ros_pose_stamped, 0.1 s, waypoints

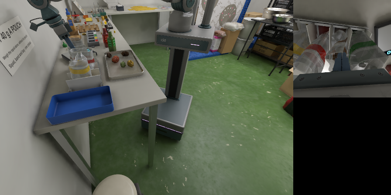R 551 -433 967, -21 13 -97, -56 -83 1, 0. Base. Camera 1029 191 1236, -69 -30 -66, -40 92 0
pose: {position: {x: 0.5514, y: -0.4327, z: 0.9672}, orientation: {x: -0.948, y: 0.290, z: 0.123, w: 0.033}}
gripper: {position: 0.0005}
base: {forward: 0.0000, left: 0.0000, turn_left: 0.000}

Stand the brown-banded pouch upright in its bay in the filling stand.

pose: {position: {x: 0.5516, y: -0.4332, z: 0.9646}, orientation: {x: -0.948, y: 0.291, z: 0.123, w: 0.034}}
gripper: {position: 0.0135}
base: {forward: -0.0001, left: 0.0000, turn_left: -0.001}
